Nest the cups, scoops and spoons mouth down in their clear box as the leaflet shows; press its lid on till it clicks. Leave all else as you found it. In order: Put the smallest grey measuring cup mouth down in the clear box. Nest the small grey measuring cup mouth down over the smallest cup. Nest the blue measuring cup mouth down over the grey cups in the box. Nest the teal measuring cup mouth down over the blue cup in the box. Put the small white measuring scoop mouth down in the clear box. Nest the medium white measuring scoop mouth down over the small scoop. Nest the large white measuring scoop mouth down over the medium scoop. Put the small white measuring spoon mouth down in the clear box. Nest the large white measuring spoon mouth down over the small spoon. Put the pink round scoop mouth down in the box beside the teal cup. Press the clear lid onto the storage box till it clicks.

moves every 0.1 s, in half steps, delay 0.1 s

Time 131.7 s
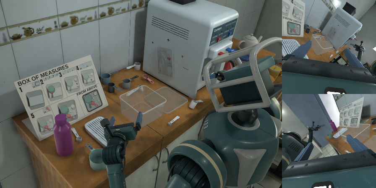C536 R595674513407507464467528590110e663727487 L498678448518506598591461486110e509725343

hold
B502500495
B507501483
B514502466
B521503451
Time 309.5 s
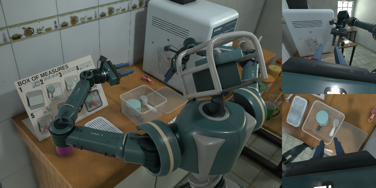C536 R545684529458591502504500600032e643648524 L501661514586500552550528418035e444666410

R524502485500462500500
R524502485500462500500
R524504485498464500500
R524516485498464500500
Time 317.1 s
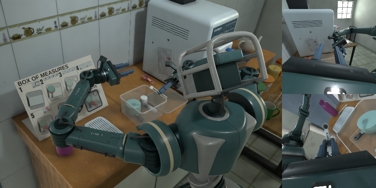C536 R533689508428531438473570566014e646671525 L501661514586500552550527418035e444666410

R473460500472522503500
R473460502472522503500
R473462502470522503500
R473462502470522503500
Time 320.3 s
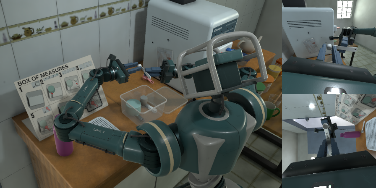C536 R515663509403494475490598514014e643671526 L511662519586500551549528417016e446667418

hold
hold
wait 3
R500500500500500500518
hold
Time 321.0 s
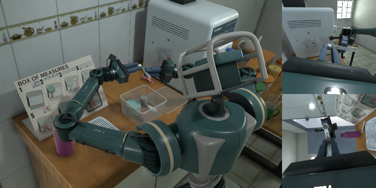C536 R515663509403494475490598514015e643671526 L511662519586500551549528417015e446667418

hold
hold
R506500501 L498500500
R517502504 L493502496498500501500
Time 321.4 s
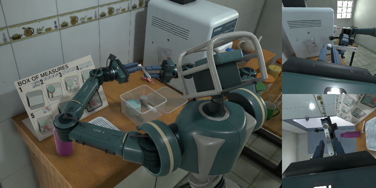C536 R515663509403494475490598514032e644671525 L511662519586500551549528417015e446667418

R537502509 L489508495495498505500
R556502514 L490514498490496508500
R570504517 L497522503485494513500
R578504519 L504530509479492519500
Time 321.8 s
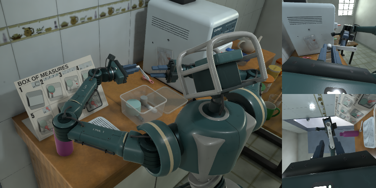C536 R527663512403494475490598515032e655672520 L509665519584509553550524417015e445664416

R569504519e561494462 L509534513474490522500
R549502512e540488473 L511536513472488522500
R525500506e522494485 L509538515472488522500e517432516
R510500502 L507536514474490522500
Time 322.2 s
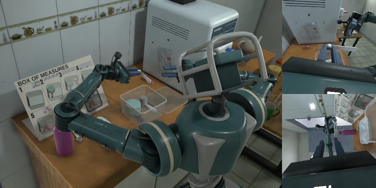C536 R538664515403494475490598515032e665671514 L511673522576534555553516417015e448651419

L507534514473490524500
L507536512473488524500
L507536512474488522500
L510536511474490522500
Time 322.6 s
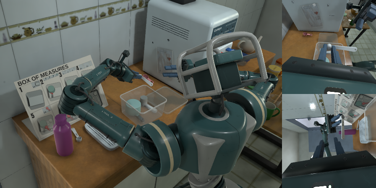C536 R538664515403494475490598515032e665671514 L512680524565555553557511419015e452641423

L508534510474490522500
L507534512471488524500
L508534510473488524500
L508534510474490522500
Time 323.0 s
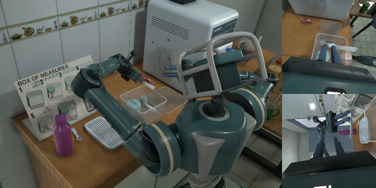C536 R538664515403494475490598515032e665671514 L513689527547577543563504423015e466627433

L506534510474490522500
L506534508474490522500
L506532508474488522500e552498546
L506534508471488524500e544516548
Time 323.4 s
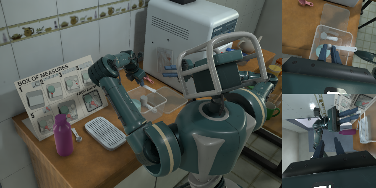C536 R538664515403494475490598515032e665671514 L514696529529591529569501428015e478623444

L506534508472490522500e541526549
L506532508474490522500e548526549
L507532506474490522500e550532547
L505530505476490521500e546538546
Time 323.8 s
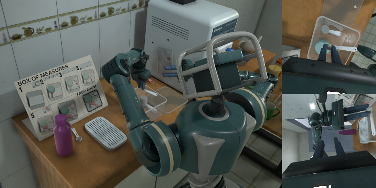C536 R538664515403494475490598515032e665671514 L515702530513598513574499433015e486628452

L503524505481492518500e538536536
L501516502486494513500e527528525
L502510500492496506500
hold
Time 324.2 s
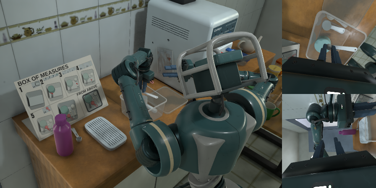C536 R538664515403494475490598515032e665671514 L516707531500600500578500438015e495636460

hold
hold
L507506504499502504500
L515516506497504505500e514520512
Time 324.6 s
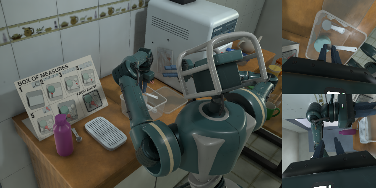C536 R538664515403494475490598515032e665671514 L516707531500600500578500438015e495636460

L517536506497504505500e506538516
L515556506499504504500e500548516
L509570504500502502500e499548514
L501574502500500502500
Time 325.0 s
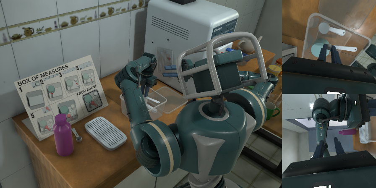C536 R538664515403494475490598515032e665671514 L520719533496600498576502435015e497646465

L498576500
L498572500e494550509
L500558500e493544504
L500544500
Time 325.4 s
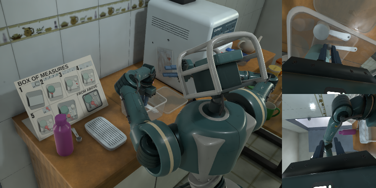C536 R538664515403494475490598515032e665671514 L520732533496600498576502435015e496653466

L500530500
L500524500
L500516500
L500510500
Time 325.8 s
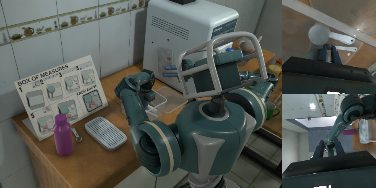C536 R538664515403494475490598515032e665671514 L520738533496600499576502435015e496659467

hold
hold
L500502502
hold
hold
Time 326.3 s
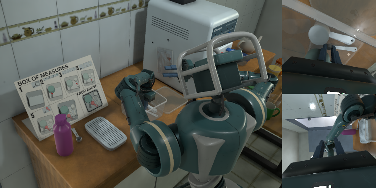C536 R538664515403494475490598515032e665671514 L520738533496600498576502435015e496659467

hold
L500500500
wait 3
L500500500500500500510
L500500500500500500506
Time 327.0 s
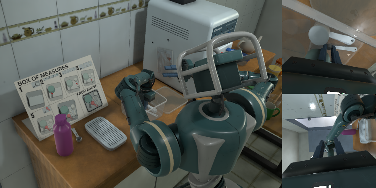C536 R538664515403494475490598515032e665671514 L520738533496600498576502435017e496659467

hold
hold
hold
R500494500 L500498500
R500484502500500498500 L500496498
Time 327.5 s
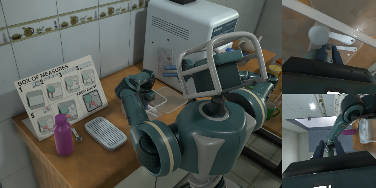C536 R538664515403494475490598515032e665671514 L520738533496600498576502435021e496659467

R501482504500502492500 L500476498
R500488506499502485500 L500448498
R500502508501504478500 L500420498
R501520513501506469500 L500404498
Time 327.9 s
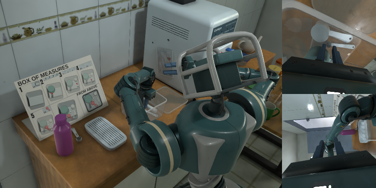C536 R538661515403500476496599515032e665667514 L520733533496600499576502435021e496655466

R501532515502506466500 L497402489
R501536515500506465500 L490410473500500500519
R501538515500506465500 L481424450
R502538515500508465500 L475440428
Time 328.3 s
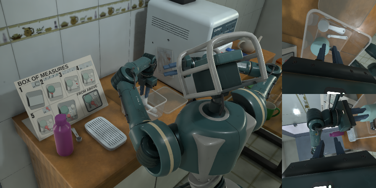C536 R538668519406527481524596516032e663655514 L518710528495600499576503435028e489639459

R504536516501508463500 L471452419e439440438
R504536516501506463500 L469460416499500498500e442448434
R502536515500506465500 L474470430
R502536515500508465500 L483480452498500500500
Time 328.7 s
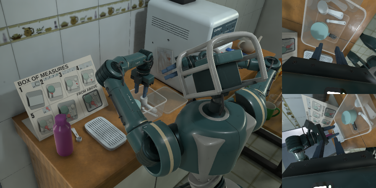C536 R539676523416552486550585515032e659647516 L512700511496600499576502435040e476628445

R504536516502508466500 L492490475
R506536516503506464500e462454505 L496496491
R507534514500506465500
R507530514502506467500
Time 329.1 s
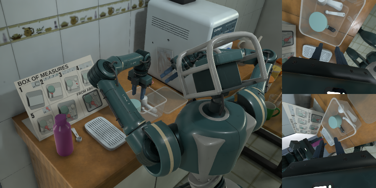C536 R540684526432573491572569513032e651638517 L510698506496600499576502435040e474626443

R505524512502506474500
R502516507500504482500
R501510502500502490500
hold
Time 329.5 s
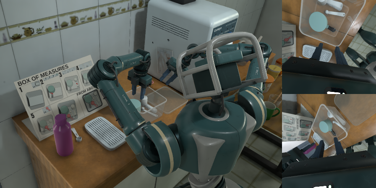C536 R541689528445584494583555510032e645634518 L510697506496600498576502435040e475626443

R500500500500500500500
R500500500
hold
B500503505
B499509518
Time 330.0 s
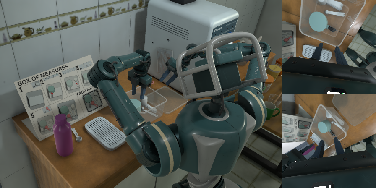C536 R541689528446584494583554510032e644634518 L510698506496600498576502435040e474627442

B498517535
B496524549
B495528557
B496528557
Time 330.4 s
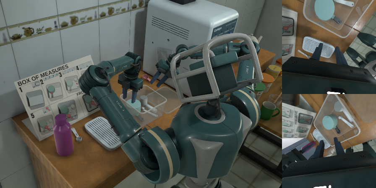C536 R525690520446584489582555518032e629634520 L496698495496600498582502443040e467626429

B497526551
B497520540
B498511524
B499505511
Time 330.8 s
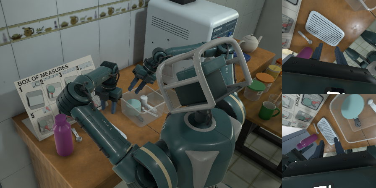C536 R500689503449584481578554531032e603634519 L475698474497600498590502456040e457627404

B501506513
B502514528
B503523545
B503528555
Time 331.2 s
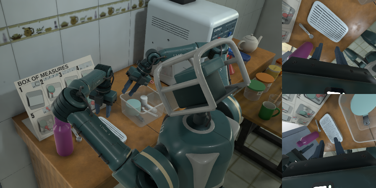C536 R489689496450584477575555536032e587634518 L467698465497600497593502463040e452626390

L499500498 B503529558
B503527555
B503522544
B502515530
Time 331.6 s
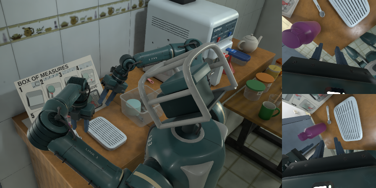C536 R465689473455584469568554549032e558634513 L447698438497600497598502480040e446627364

B501507513
hold
hold
hold
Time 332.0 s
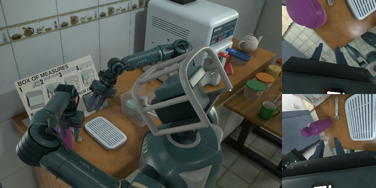C536 R460689467456584468566554551032e554634512 L444698432498600497599502483040e446627360

hold
hold
hold
R493510504503500497500
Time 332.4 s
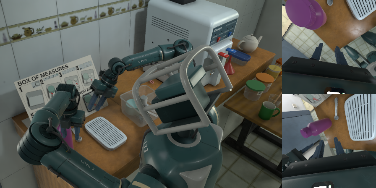C536 R460689468456584468566554551032e554634512 L444698433497600497599502483040e446626360

R481522512506502491500
R466540520510504484500
R454552526514506477500
R447560530517506473500
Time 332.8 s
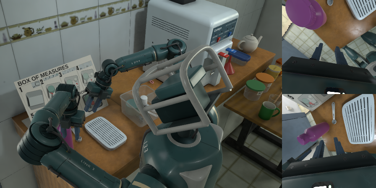C536 R454696471463589473572545553032e547633510 L444698433497600497599502483040e446626360

R444564534519506472500
R442566535519508472500
R442564535519508472500
R447560532519506474500e405548450
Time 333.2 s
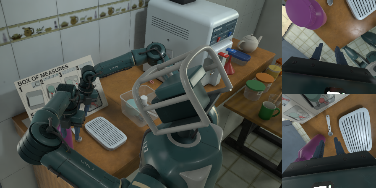C536 R442710478483598488582521553032e525635501 L444698433497600497599502483040e446626360

R452556529516506477500e415558450
R464542522513504483500
R476524515509502490500
R490510508505502495500
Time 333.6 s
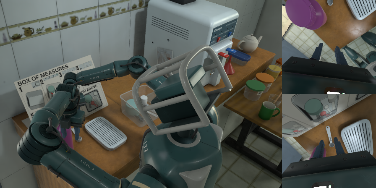C536 R432721484500600499586501552032e505647489 L444698433497600497599502483040e446626360

hold
hold
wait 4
R500500502
hold
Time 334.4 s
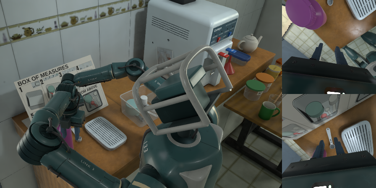C536 R432721484500600500586500551032e505647488 L444698433497600497599502483040e446626360

hold
hold
R500510498
R500522498
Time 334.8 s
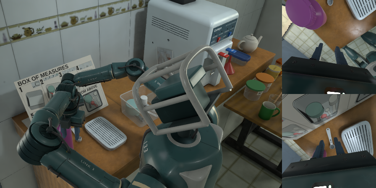C536 R432722485500600500586500551032e504648488 L444698433497600497599502483040e446626360

R503536497
R503546495500498500500
R505552495
R503548495e498536508
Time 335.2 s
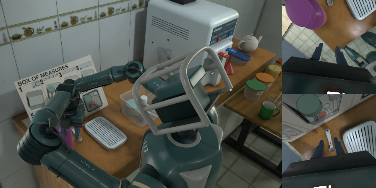C536 R432731484500600500585500552032e504652489 L444698433497600497599502483040e446626360

R503542497
R500534500
R500522502
R500514500
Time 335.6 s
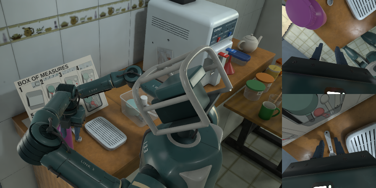C536 R433739483500600500585500552032e503658489 L444698433497600497599502483040e446627360

hold
R500502500
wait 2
R500502500
R500506500
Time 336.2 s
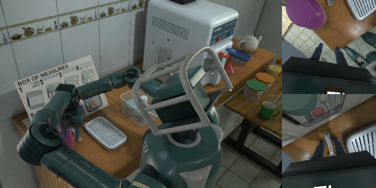C536 R433740483500600500585500552032e503658489 L444698433497600497599502483040e446627360

R500508500
R500508500
R500508500
R500508500
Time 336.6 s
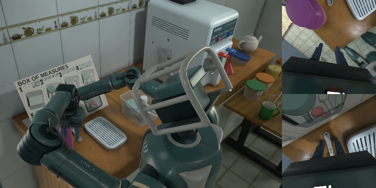C536 R433741483500600500585500552032e503659489 L444698433497600497599502483040e446627360

R500500500
hold
hold
hold
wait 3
